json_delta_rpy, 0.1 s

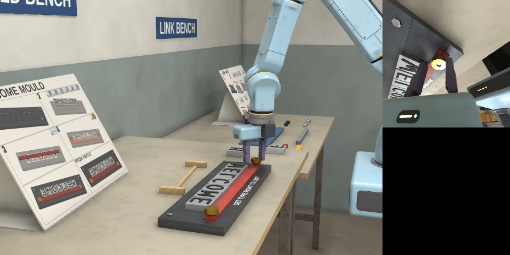R 422 71 48, 0 0 -100, -66 -75 0, 38. Camera 148 1358 383, 34 -92 -19, -94 -34 0

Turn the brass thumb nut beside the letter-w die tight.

{"arm": {"position": {"x": -0.2, "y": 1.5, "z": 0.0}, "rotation": {"roll": 0.0, "pitch": 0.0, "yaw": -8.3}, "grip": 0.23}}
